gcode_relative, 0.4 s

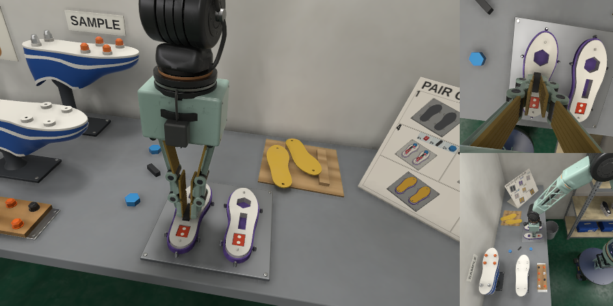R 849 -157 48, 0 0 -100, -1 -100 0, 13. Camera 444 -264 453, 82 7 -56, 13 -99 7

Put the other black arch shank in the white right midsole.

G91 G1 X0.0 Y0.0 Z2.2 A0.0 B0.0 C0.0 S24.5
